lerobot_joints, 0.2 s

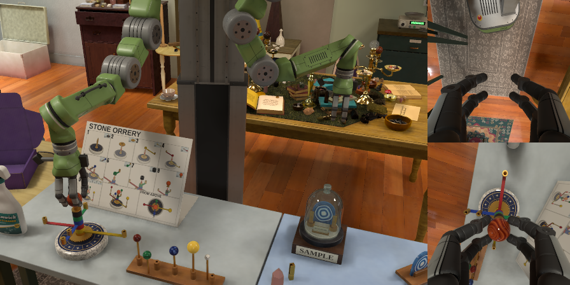R joints 15 19 29 46 39 -115 -160, 577 -330 161, 0 1 -100, -100 -5 0, 28, tips 20 -21 144, 18 23 145, -18 21 145, -18 -20 145. L joints 102 -35 52 92 126 140 14, 23 479 195, 0 0 -100, -98 18 0, 40, tips 18 28 147, 18 -28 147, -18 -28 147, -18 28 146. Torso joints 808. Base. Camera 1533 123 847, -88 -6 -46, -7 100 0
{"right_j1.pos": 15.1, "right_j2.pos": 19.4, "right_j3.pos": 29.0, "right_j4.pos": 45.6, "right_j5.pos": 38.7, "right_j6.pos": -115.3, "right_j7.pos": -159.9, "right_grip.pos": 22, "right_thumb_x.pos": 19.6, "right_thumb_y.pos": -21.0, "right_thumb_z.pos": 144.2, "right_index_x.pos": 18.4, "right_index_y.pos": 23.3, "right_index_z.pos": 144.8, "right_middle_x.pos": -18.4, "right_middle_y.pos": 21.4, "right_middle_z.pos": 144.7, "right_ring_x.pos": -18.4, "right_ring_y.pos": -20.4, "right_ring_z.pos": 144.7, "left_j1.pos": 101.9, "left_j2.pos": -35.0, "left_j3.pos": 52.2, "left_j4.pos": 91.5, "left_j5.pos": 126.3, "left_j6.pos": 139.7, "left_j7.pos": 13.8, "left_grip.pos": 32, "left_thumb_x.pos": 18.4, "left_thumb_y.pos": 28.4, "left_thumb_z.pos": 147.0, "left_index_x.pos": 18.4, "left_index_y.pos": -28.0, "left_index_z.pos": 146.9, "left_middle_x.pos": -18.4, "left_middle_y.pos": -27.9, "left_middle_z.pos": 146.9, "left_ring_x.pos": -18.4, "left_ring_y.pos": 28.0, "left_ring_z.pos": 146.1, "t1.pos": 807.6, "forward.pos": 0.0, "left.pos": 0.0, "turn_left.pos": 0.0}

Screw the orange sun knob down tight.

{"right_j1.pos": 15.2, "right_j2.pos": 19.4, "right_j3.pos": 29.1, "right_j4.pos": 45.6, "right_j5.pos": 38.7, "right_j6.pos": -115.2, "right_j7.pos": -159.8, "right_grip.pos": 22, "right_thumb_x.pos": 18.5, "right_thumb_y.pos": -26.0, "right_thumb_z.pos": 146.2, "right_index_x.pos": 18.4, "right_index_y.pos": 15.3, "right_index_z.pos": 146.8, "right_middle_x.pos": -18.4, "right_middle_y.pos": 14.4, "right_middle_z.pos": 146.7, "right_ring_x.pos": -18.4, "right_ring_y.pos": -24.4, "right_ring_z.pos": 146.7, "left_j1.pos": 101.9, "left_j2.pos": -35.0, "left_j3.pos": 52.2, "left_j4.pos": 91.5, "left_j5.pos": 126.3, "left_j6.pos": 139.7, "left_j7.pos": 13.8, "left_grip.pos": 32, "left_thumb_x.pos": 18.4, "left_thumb_y.pos": 28.4, "left_thumb_z.pos": 147.0, "left_index_x.pos": 18.4, "left_index_y.pos": -28.5, "left_index_z.pos": 146.2, "left_middle_x.pos": -18.4, "left_middle_y.pos": -28.5, "left_middle_z.pos": 146.2, "left_ring_x.pos": -18.4, "left_ring_y.pos": 28.3, "left_ring_z.pos": 146.2, "t1.pos": 807.6, "forward.pos": 0.0, "left.pos": -0.1, "turn_left.pos": 0.0}
